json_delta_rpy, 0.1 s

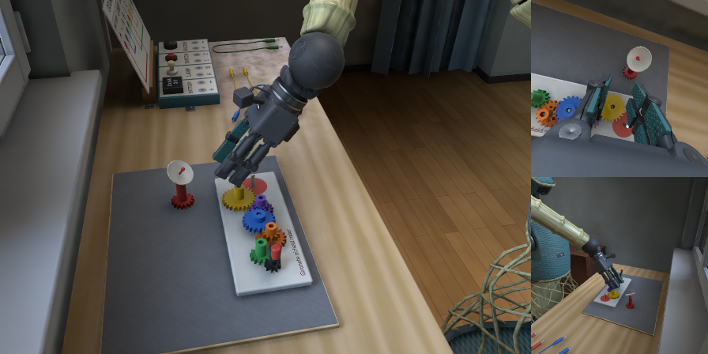R 730 -90 106, 61 7 -79, 11 -99 0, 36. Camera 701 621 619, -4 -79 -61, -100 4 0

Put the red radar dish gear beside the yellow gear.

{"arm": {"position": {"x": 6.4, "y": 0.1, "z": 1.6}, "rotation": {"roll": 0.2, "pitch": 0.0, "yaw": -3.7}, "grip": 0.42}}
